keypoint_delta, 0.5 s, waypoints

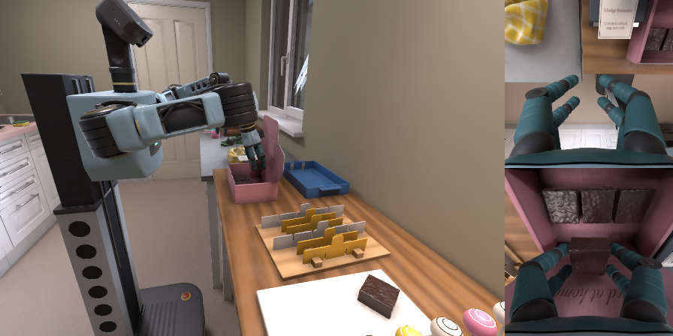R 23 299 853, 27 96 5, -21 1 98, 50, tips 19 -33 131, 19 34 131, -19 33 131, -19 -33 131. L -144 219 1085, 0 100 0, 22 0 -98, 28, tips 19 22 131, 19 -22 131, -19 -22 131, -19 22 131. Base. Camera 420, 0 35 94, 100 -1 0

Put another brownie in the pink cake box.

R488503560498500515505498487t500501500i500496499m500497499r500504499 L500500500500500499500500499t500500500i500500500m500500500r500500500 B500500500
